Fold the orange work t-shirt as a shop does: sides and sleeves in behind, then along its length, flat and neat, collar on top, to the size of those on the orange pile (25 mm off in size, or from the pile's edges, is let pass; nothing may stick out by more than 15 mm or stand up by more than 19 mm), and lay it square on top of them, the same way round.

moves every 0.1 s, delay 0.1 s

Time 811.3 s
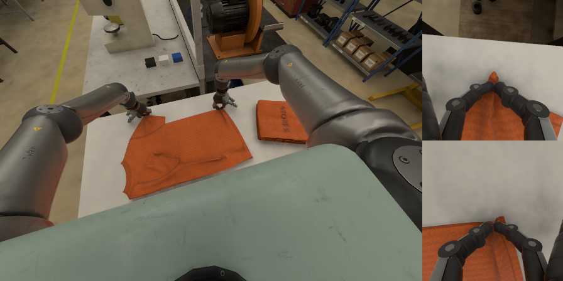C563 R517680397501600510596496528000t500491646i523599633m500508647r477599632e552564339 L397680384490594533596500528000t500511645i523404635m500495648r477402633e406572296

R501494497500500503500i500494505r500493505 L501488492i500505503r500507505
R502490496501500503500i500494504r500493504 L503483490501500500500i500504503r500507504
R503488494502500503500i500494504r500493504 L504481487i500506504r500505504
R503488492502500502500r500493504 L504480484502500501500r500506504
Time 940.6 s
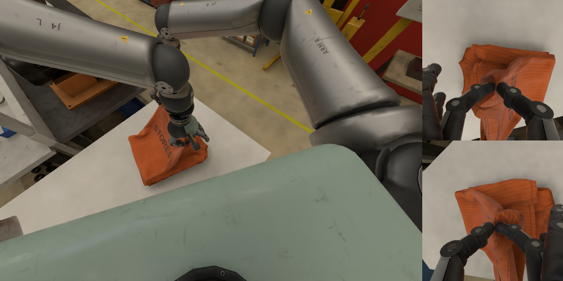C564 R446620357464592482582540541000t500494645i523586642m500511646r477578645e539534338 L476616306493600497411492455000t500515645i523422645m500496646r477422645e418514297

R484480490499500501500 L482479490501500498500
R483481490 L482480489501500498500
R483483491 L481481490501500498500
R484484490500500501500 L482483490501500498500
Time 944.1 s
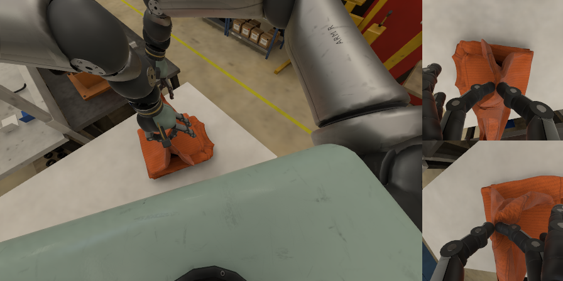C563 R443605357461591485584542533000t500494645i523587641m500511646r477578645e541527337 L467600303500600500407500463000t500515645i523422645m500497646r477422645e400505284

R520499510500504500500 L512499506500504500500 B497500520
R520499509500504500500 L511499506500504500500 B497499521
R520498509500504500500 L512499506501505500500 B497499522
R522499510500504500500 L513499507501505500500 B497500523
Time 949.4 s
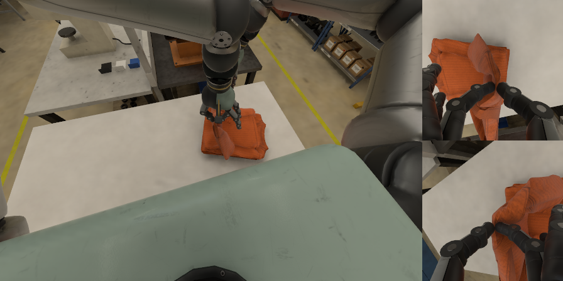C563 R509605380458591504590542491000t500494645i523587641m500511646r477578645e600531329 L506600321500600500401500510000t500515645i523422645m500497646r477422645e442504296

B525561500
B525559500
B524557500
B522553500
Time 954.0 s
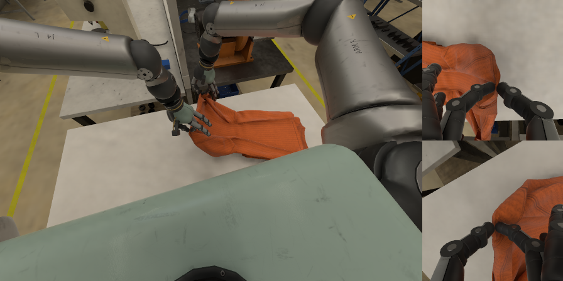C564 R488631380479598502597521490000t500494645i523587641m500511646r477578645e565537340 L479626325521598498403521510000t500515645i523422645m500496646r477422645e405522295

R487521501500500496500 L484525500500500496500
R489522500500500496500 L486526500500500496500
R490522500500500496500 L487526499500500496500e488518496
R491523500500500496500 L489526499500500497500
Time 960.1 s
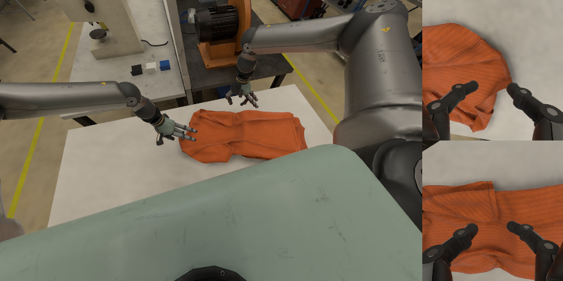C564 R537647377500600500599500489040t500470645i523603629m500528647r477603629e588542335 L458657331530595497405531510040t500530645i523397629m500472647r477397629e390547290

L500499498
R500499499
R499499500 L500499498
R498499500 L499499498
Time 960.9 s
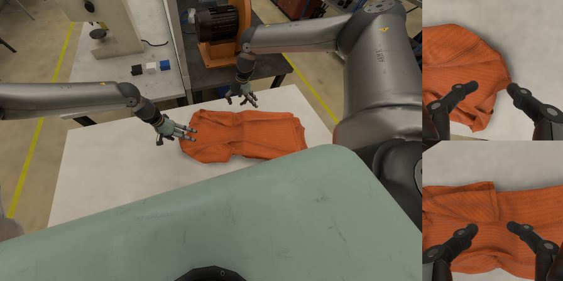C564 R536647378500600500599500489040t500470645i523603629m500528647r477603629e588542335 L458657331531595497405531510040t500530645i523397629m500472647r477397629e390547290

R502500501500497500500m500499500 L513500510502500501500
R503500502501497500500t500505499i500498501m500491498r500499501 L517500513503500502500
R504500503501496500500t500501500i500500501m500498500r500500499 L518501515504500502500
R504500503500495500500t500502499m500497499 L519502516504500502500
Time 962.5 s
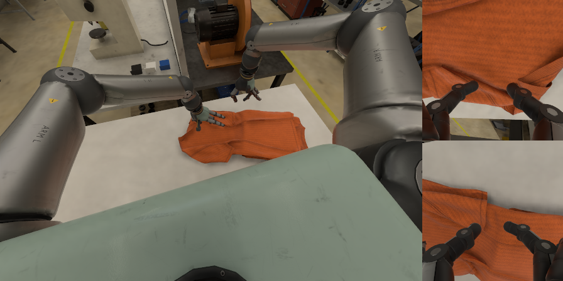C564 R543648385500600500598500517031t500475645i523603629m500523647r477599632e587541335 L494665361520596518403518514040t500530645i523397629m500472647r477397629e428556306

R503499502500496500500 L515512513504499501500
R502499502500496500500 L508514510504500501500
R501500502500497499500 L501514507503500501500
R500500501500497499500 L495515504
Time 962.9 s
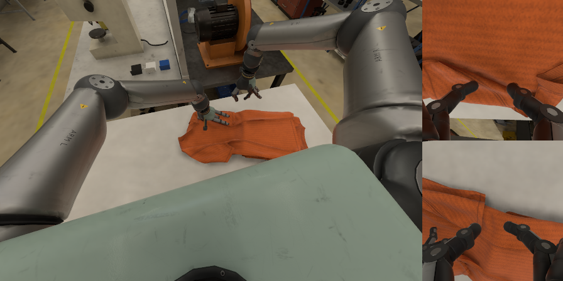C564 R544648386500600500597500523031t500475645i523603629m500523647r477599632e586541335 L499671367518596523402515515040t500530645i523397629m500472647r477397629e439561307

L491515503
R500499499500498500500 L487510502
R499499499500498500500 L485503502
R499499500500497500500 L483499502
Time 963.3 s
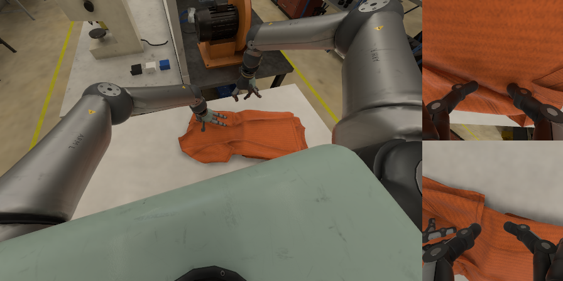C564 R544648387500600500596500527031t500475645i523603629m500523647r477599632e585541335 L495677369518596523402515514040t500530645i523397629m500472647r477397629e440565306

R498500500500497500500 L483498502
R498501500501497500500 L483498502
R498501500501497500500 L484499502
R498501500500497500500 L484499502
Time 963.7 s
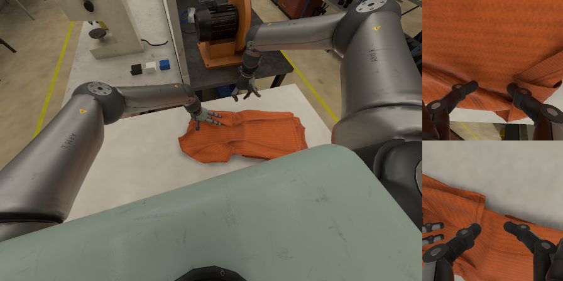C564 R544649388500600500595500531031t500475645i523603629m500523647r477599632e585541336 L488677370518595524402515514040t500530645i523397629m500472647r477397629e434565305

R498501499500497500500 L483499502
R498502499500496500500 L483499501e494498500
R498502500500496500500 L484499501e495498500
R498503500500497500500 L484499502e495499499
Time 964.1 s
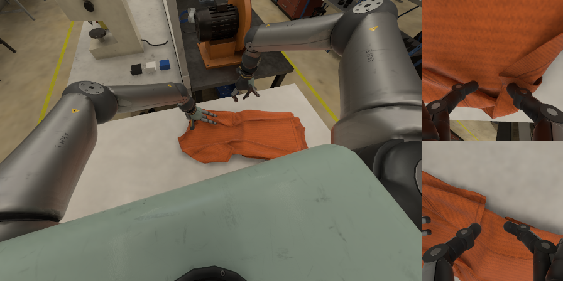C564 R543650388500600500593500536031t500475645i523603629m500523647r477599632e584541336 L482676372518595524402515514040t500529645i523397629m500472647r477397629e431564305

R498503500500497500500 L483499502
R498504499500496500500 L483499502
R497504499500496500500 L484499502
R497504500501497500500 L484499502
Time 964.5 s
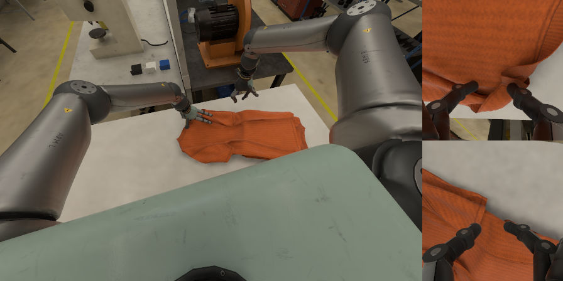C564 R542653389500600499591500541031t500475645i523603629m500523647r477599632e582543337 L474677373518595524402515514040t500529645i523397629m500472647r477397629e427563305

R497503500501496500500 L483499501
R498504499500496500500 L483499501
R497504500500497500500 L484499501
R497504500500497500500 L483499502
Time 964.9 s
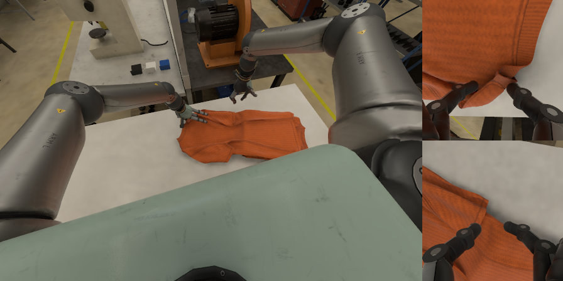C564 R541655389500600500589500546031t500475645i523603629m500523647r477599632e580544337 L467677374518595524402515514040t500529645i523397629m500472647r477397629e423563304

R498504499500497500500 L483499501
R498505499500497500500 L484499501
R497506499501497500500 L484498500
R497507499 L486490496
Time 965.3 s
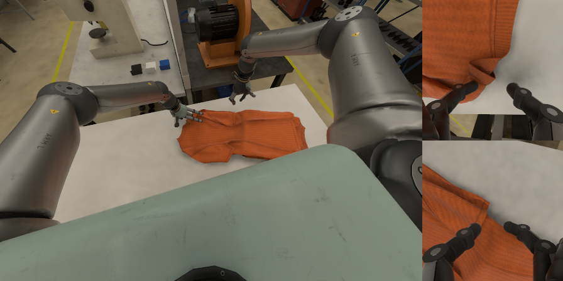C564 R540657390499600500586500550031t500475645i523603629m500523647r477599632e579545338 L460677376518595524402515514040t500529645i523397629m500472647r477397629e419563303

R497507499500498499500 L489481492
R497507499500498500500 L492476488499500500500
R497508499500498500500 L495475484498500499500e486479498
R498508499500498500500 L498474481496500499500
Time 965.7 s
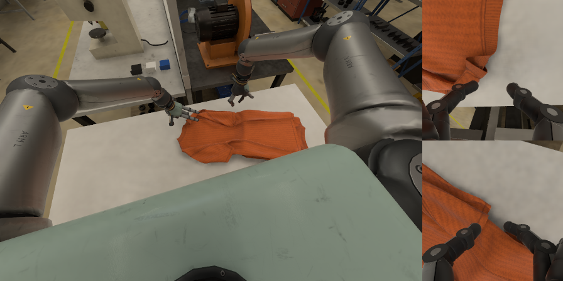C564 R540661390500600500585500553031t500475645i523603629m500523647r477599632e577548338 L457668371519596523402516514040t500529645i523397629m500472647r477397629e411554301

R498507499 L499474478495501499500
R498507499501499500500 L500476475495501498500
R497507499501498500500 L501479474495501498500
R497506499 L502483474495500498500
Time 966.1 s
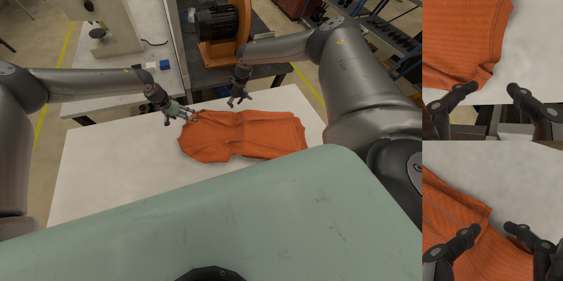C564 R539665390500600500584500555031t500475645i523603629m500523647r477599632e575549339 L457658363521596517403518514040t500529645i523397629m500472647r477397629e406548299

R498506499500499500500 L502486477495500499500
L501492486
hold
L500499498
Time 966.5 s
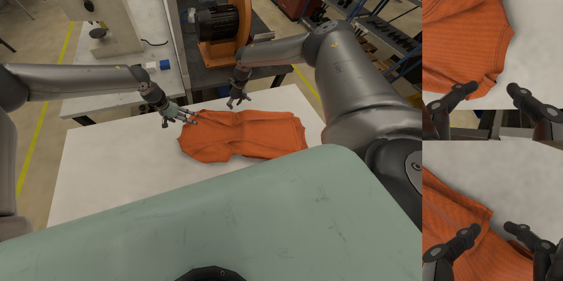C564 R538667390500600500583500556031t500475645i523603629m500523647r477599632e574551339 L458654355522597512403520513040t500529645i523397629m500472647r477397629e402543297

hold
hold
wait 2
L499499500
hold
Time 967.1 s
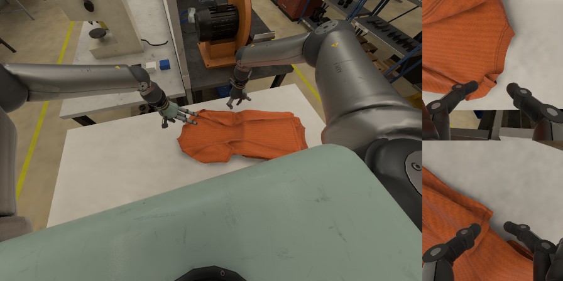C564 R538667390500600500583500556031t500475645i523603629m500523647r477599632e574551339 L458654355522597511403520513040t500529645i523397629m500472647r477397629e402543297

hold
hold
R499502499 L496499495499500500500
R499506499 L492498492498500500500
R499508500 L488497490498500500500
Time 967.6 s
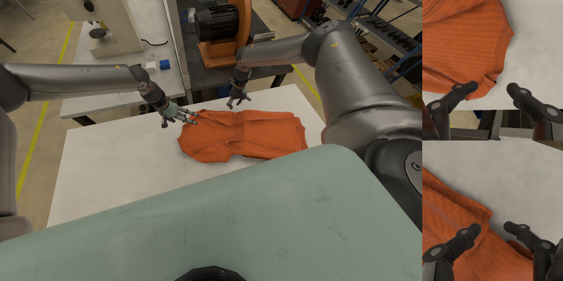C564 R538667391500600500583500556031t500475645i523603629m500523647r477599632e573551339 L457654355522597511403520513040t500529645i523397629m500472647r477397629e401543297

R500508501 L486497489497500500500
R500509500 L486497488496500500500e495494497
R500511499 L486497488496500500500
R500511499 L485496487497500501500
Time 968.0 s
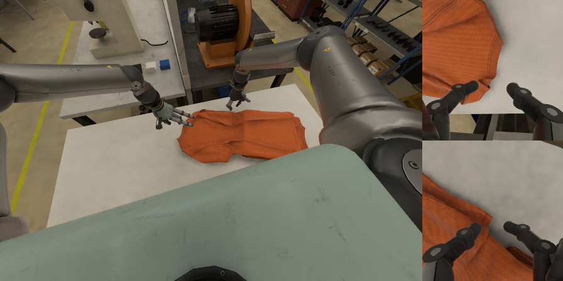C564 R538673391500600500583500556031t500475645i523603629m500523647r477599632e571556339 L451653350522597506403521512040t500529645i523397629m500472647r477397629e397541294

R499510499 L485496487497500501500
R500509498 L486497488496500500500
R500509498 L487497488496500500500
R500508499 L488497490497500500500
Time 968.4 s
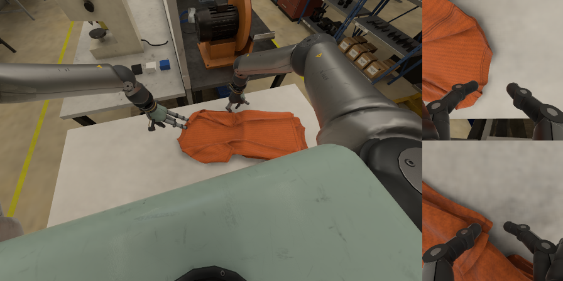C564 R538677391500600500583500556031t500475645i523603629m500523647r477599632e569559339 L445652345521598501403521511040t500529645i523397629m500472647r477397629e393539292

R500507499 L491497492498500500500
R500503499 L495498495
L498499497
hold
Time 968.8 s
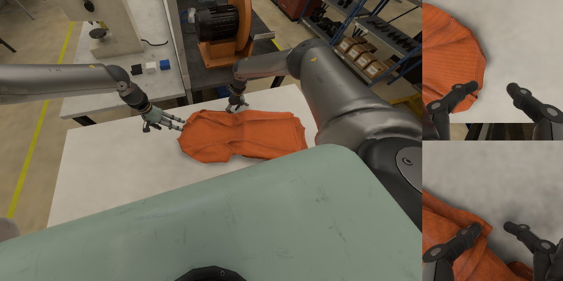C564 R538680391500600500583500556031t500475645i523603629m500523647r477599632e568561339 L442651343521598498403521510040t500529645i523397629m500472647r477397629e392539291

hold
R499500498t500502500m500498500r500503497
Rt500505500m500495500
R498500497
Rt500505500m500495500
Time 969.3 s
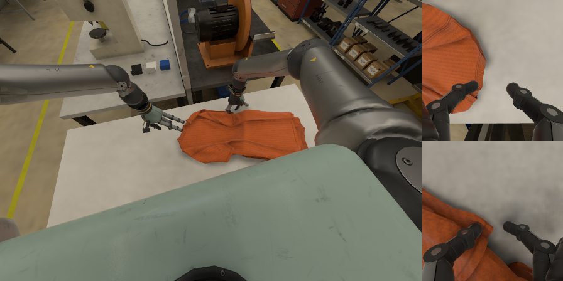C564 R538680391500600500583500556028t500476645i523603629m500522647r477599632e568561339 L442651342521598498403521510040t500529645i523397629m500472647r477397629e392539291

R499500497t500505500m500495500
R499500497t500504500m500495500
R499500498t500504500m500495500
R499500498t500504500m500495500
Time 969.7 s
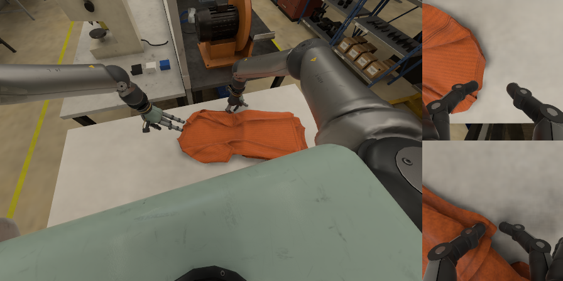C564 R537680391500600500583500556017t500481645i523603629m500516647r477599633e568561339 L442651343521598498403521510040t500529645i523397629m500472647r477397629e392539291

R499500497t500504500m500495500
R498500497t500504501m500495500
Rt500504501m500495500
R499500497t500504501m500495500
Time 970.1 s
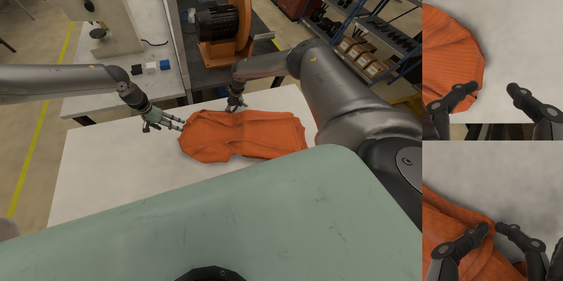C564 R536680390500600500583500556007t500486645i523603629m500510647r477599633e568561339 L442651343521598498403521510040t500529645i523397629m500472647r477397629e392539291

Rt500505500m500494500
Rt500505500m500494500
Rt500506500m500493500
Rt500505498m500492496
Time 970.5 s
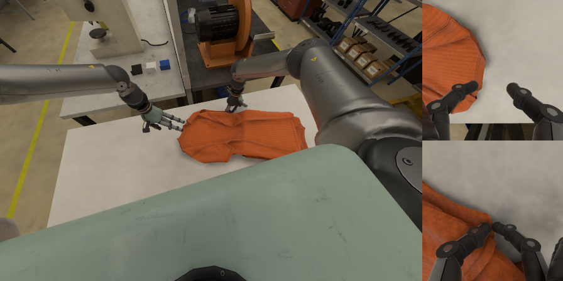C563 R536680390500600500583500556000t500489645i523603629m500507648r477599633e568561339 L442651343521598498403521510040t500529645i523397629m500472647r477397629e392539291

R501501499t500513494i500496503m500480489r500501499
Rt500520490i500494505m500470482r500498502
Rt500521489i500494505m500467480r500495504
Ri500494505m500471482r500494504
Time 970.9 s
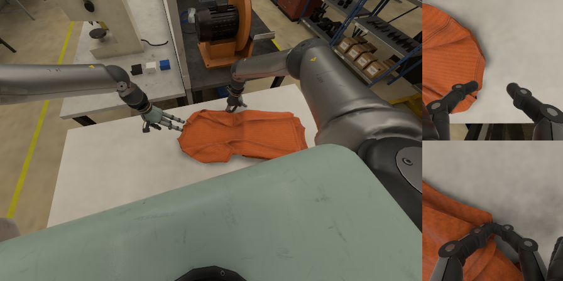C564 R536680390500600500583500556000t500493645i523599632m500503647r477597634e568561339 L442651343521598498403521510040t500529645i523397629m500472647r477397629e392539291

Ri500494505r500495504
Ri500493505r500495504
Ri500493504r500494504
R500499498i500494504r500497502
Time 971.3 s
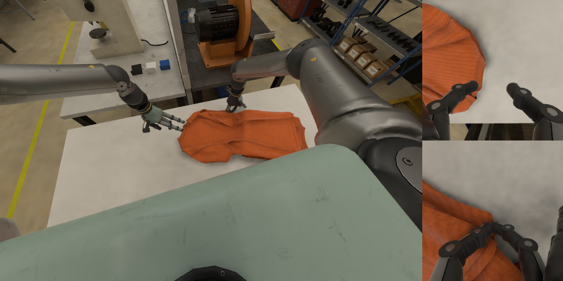C564 R536680390500600500583500556000t500493645i523591638m500504647r477591639e568561339 L442651343521598498403521510040t500529645i523397629m500472647r477397629e392539291

R499495498i500494504
R497490498i500493504
R495486498i500497502
R494484498i500499500
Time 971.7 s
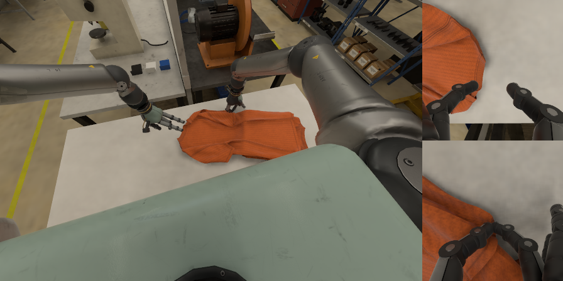C564 R535678390500600500583500556000t500493644i523583643m500504648r477586642e568559339 L442651342521598498403521510040t500529645i523397629m500472647r477397629e392539290

R493483497i500499500
R491482496i500499500
R491484495i500497501
R492485495t500509496m500486492r500503498
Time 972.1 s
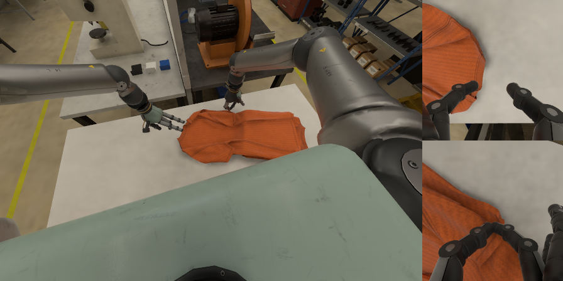C564 R532671389500600500583500556000t500493644i523582643m500504648r477586642e569555339 L442651342521598498403521510040t500529645i523397629m500472647r477397629e392539291

R493487495i500501499r500506496
R494489495t500510496i500505497m500485491r500507495
R496493497i500496502r500501499
Rt500505498i500493503m500491495r500495503
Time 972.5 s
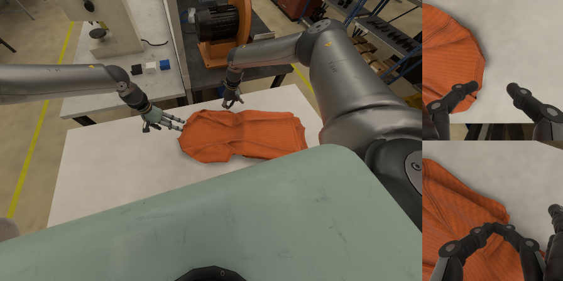C564 R529666387500600500583500556000t500493645i523583642m500505647r477590639e570551340 L442651342521598498403521510040t500529645i523397629m500472647r477397629e392539291

Rt500502499i500495502m500496498r500499500
Rt500501499i500505498r500506496
Ri500509496r500507496
R500499499500502500500t500496499i500511494m500501498r500507496
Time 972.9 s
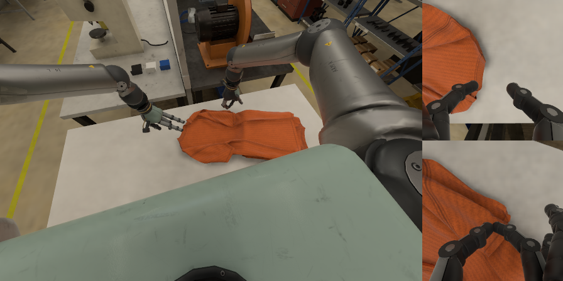C564 R528666387500600500583500556000t500492645i523581644m500506647r477586642e569551340 L442651342521598498403521510040t500529645i523397629m500472647r477397629e392539290

R500499500500505500500t500486500i500513492m500513500r500509494
R499500500500506499500t500480500i500513491m500520500r500513490
R499500500500507499500i500512491m500519500
R499501501501508499500i500509493m500511500
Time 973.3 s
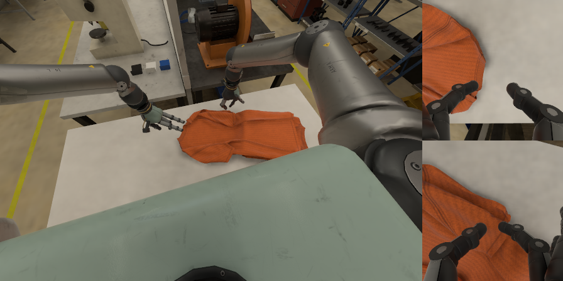C564 R528666388501600500587500548028t500477645i523597634m500522647r477598633e568552340 L442651342521598498403521510040t500529645i523397629m500472647r477397629e392539291

R500501501501509500500
R499502501500509500500t500498500m500501500r500503497
R500503501500509499500
R499504500500509499500
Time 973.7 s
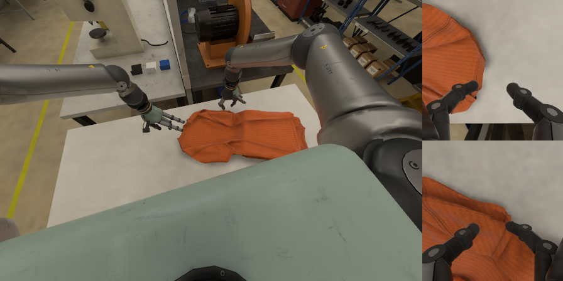C564 R528668389502600500593499536036t500472645i523603629m500526647r477600631e567554340 L442651342521598498403521510040t500529645i523397629m500472647r477397629e391539291

R499504500501509499500t500501500m500499500r500503497
R499504500501509500500
R500505499500509500500
R500507499500509499500
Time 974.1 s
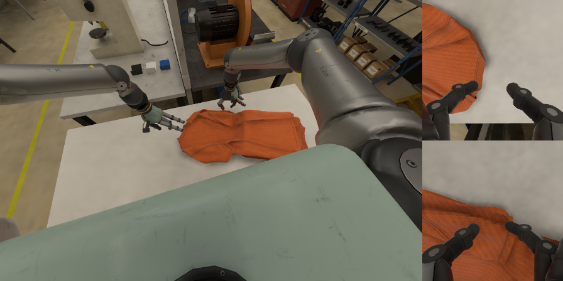C564 R528670390502600501597498524035t500472645i523603629m500526647r477600632e566556340 L442651342521598498403521510040t500529645i523397629m500472647r477397629e392539291

R500508499501508499500
R500511499
R501515498500501500500
R500518498
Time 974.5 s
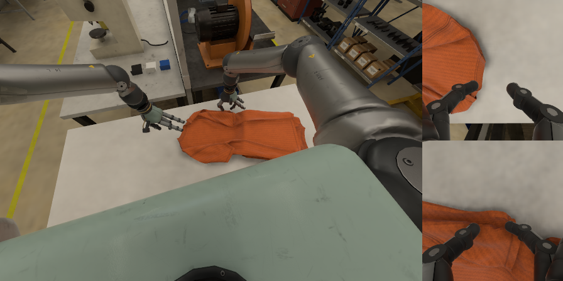C564 R528674390503600501599497516035t500473645i523603629m500525647r477600632e564559340 L442651342521598498403521510040t500529645i523397629m500472647r477397629e392539291

R500518499
R500511499
hold
hold
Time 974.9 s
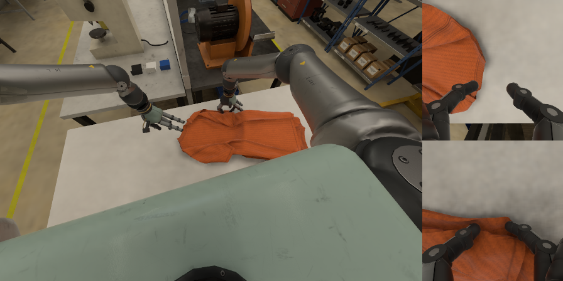C564 R528680390503600500599497516034t500473644i523603629m500525647r477600632e561564339 L442651342521598498403521510040t500529645i523397629m500472647r477397629e392539291

hold
Rt500501501m500498500r500503497
Rt500504501m500495500
Rm500495500
Rt500505500m500495500
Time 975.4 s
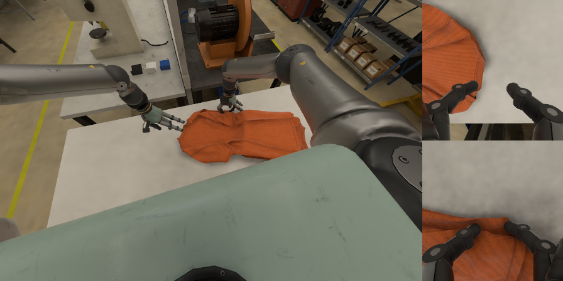C563 R527680390503600500599497516030t500475645i523603629m500523647r477600632e561564339 L442651343521598498403521510040t500529645i523397629m500472647r477397629e392539291

Rt500505500m500495500r500503497
Rt500505500m500495500
Rt500505500m500495500
Rt500505500m500494500
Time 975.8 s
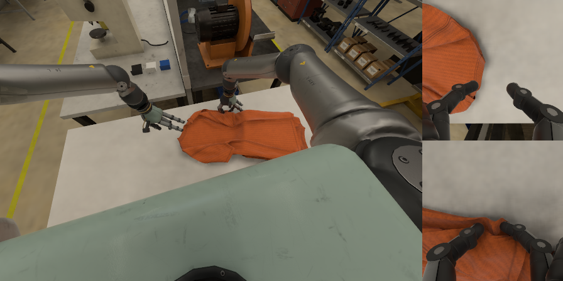C563 R527680390503600500599497516020t500480645i523603629m500517647r477599632e561564339 L442651343521598498403521510040t500529645i523397629m500472647r477397629e392539291

Rt500505500m500494500
Rt500505500m500494500
Rt500505500m500494500
Rt500504500m500494500
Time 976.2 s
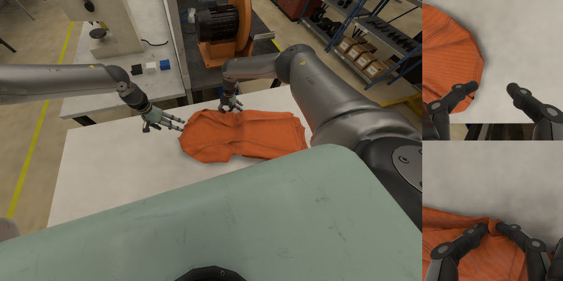C563 R527680390503600500599497516009t500485645i523603629m500511647r477599632e561564339 L442651343521598498403521510040t500529645i523397629m500472647r477397629e392539291

Rt500504500m500494499
Rt500504500m500494499
Rt500505500m500494499
Rt500501500m500494499
R501501498t500504499m500493497
Rt500511495i500497503m500482491r500501499
Rt500518491i500494505m500473484r500498502
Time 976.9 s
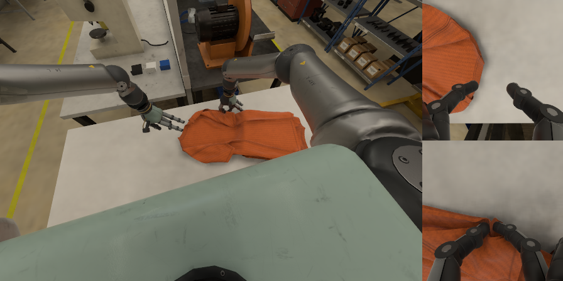C563 R527680390503600501599497516002t500487645i523603629m500507648r477599632e561564339 L442651343521598498403521510040t500529645i523397629m500472647r477397629e392539291

Rt500520490i500494505m500470482r500495504
Ri500494505r500494504
Ri500494505r500494504
Ri500494505r500494504
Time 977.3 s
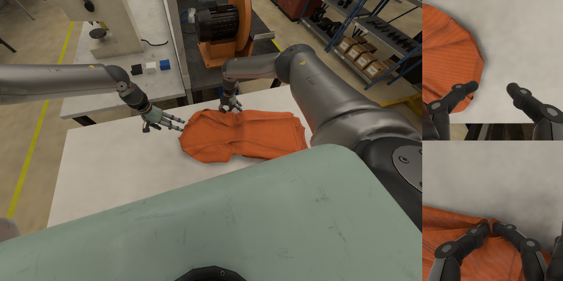C563 R527680390503600500599497516000t500488645i523596635m500506647r477593637e561564339 L442651343521598498403521510040t500529645i523397629m500472647r477397629e392539291

Ri500494504r500493504
Rr500493504
Ri500497502
Ri500496502r500495503
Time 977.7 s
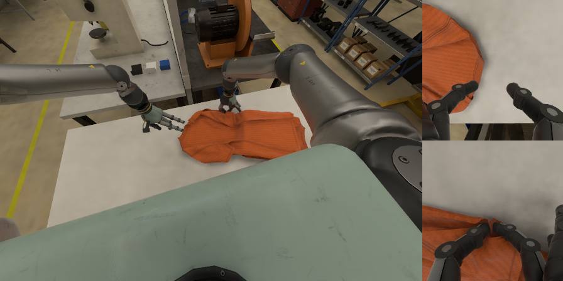C563 R527680390503600500599497516000t500488645i523589640m500506647r477586641e561564339 L442651343521598498403521510040t500529645i523397629m500472647r477397629e392539291

Rr500495502
Ri500497502
Ri500496502r500497501
Rr500498501
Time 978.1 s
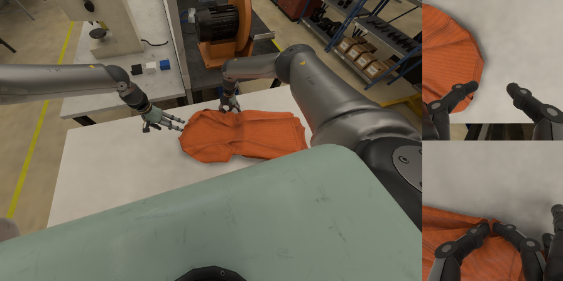C563 R527680390503600500599497516000t500488645i523586642m500506647r477580644e561564339 L442651343521598498403521510040t500529645i523397629m500472647r477397629e392539291

Ri500498501
Ri500498501
Ri500498501
Rm500471482
hold
Ri500498500
hold
Ri500498501
hold
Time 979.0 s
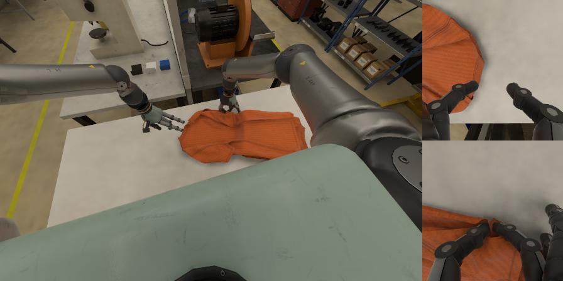C563 R527680390503600500599497516000t500488645i523579645m500506647r477578645e561564339 L442651343521598498403521510040t500529645i523397629m500472647r477397629e392539291

hold
R497493497500502500500 L497499501
R493485497500505501500 L494499503
R490481498500506502500 L492499504
R490480497500506502500 L491499504
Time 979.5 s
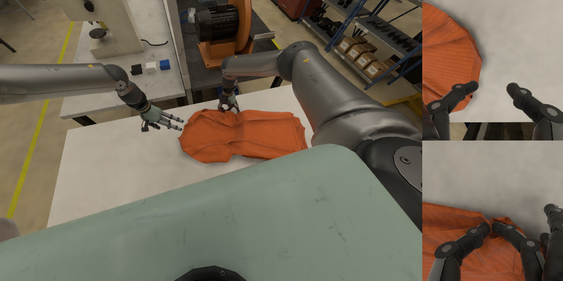C564 R525676389502600500599498511000t500488645i523578645m500506647r477578645e562562339 L440651344521598498403521510040t500529645i523397629m500472647r477397629e391539290

R489480497500506501500 L490499504
R489482496501506501500 L490499505
R487482496502507501500 L490500506
R489483495503508500500 L490500506
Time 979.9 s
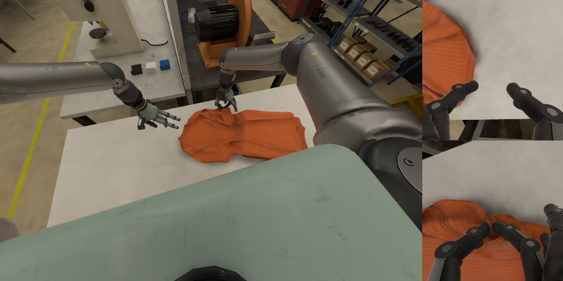C564 R520669389500600501600500502000t500488645i523578645m500506647r477578645e564558340 L436651346521598498403521510040t500529645i523397629m500472647r477397629e391539290

R489483493504508499500 L489499506
R489483492505508499500 L488499506
R488483491505509500500 L488499505e503505502
R489485490505509500500e498492501 L489499505e504508502
